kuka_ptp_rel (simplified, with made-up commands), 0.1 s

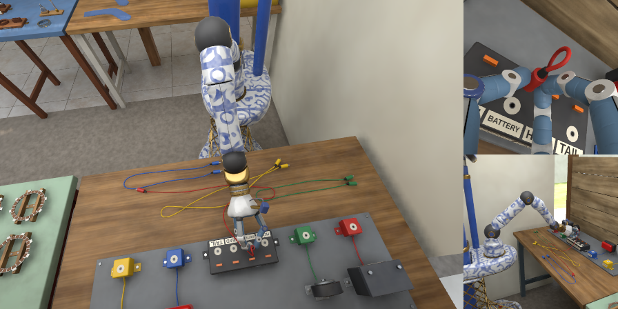R joints 13 42 15 103 -6 -25 79, 750 12 112, 88 10 -47, 14 -99 5, 6, tips 0 -19 145, 5 6 141, -4 5 145. Torso joints 480. Base. Camera 836 -33 764, -52 2 -85, 7 100 -2

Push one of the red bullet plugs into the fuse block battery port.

PTP_REL {A1 0.93, A2 1.20, A3 0.60, A4 0.86, A5 -0.91, A6 -2.62, A7 0.41}
GRIP(8.9)
